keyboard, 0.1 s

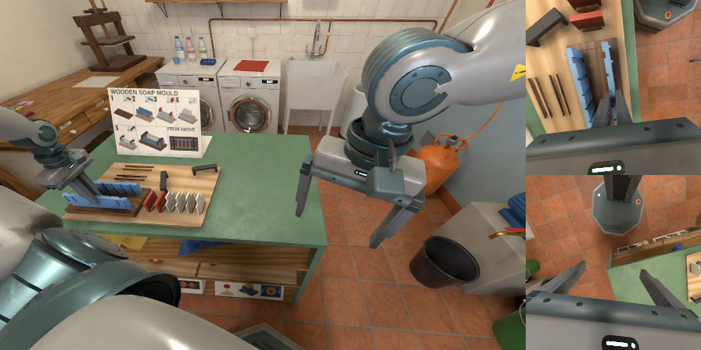R 137 320 195, 0 100 0, -88 0 47, 128. L -567 516 410, 0 100 0, -7 1 -100, 11. Camera 1438, 0 70 71, 100 0 0

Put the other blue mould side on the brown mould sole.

L> x11
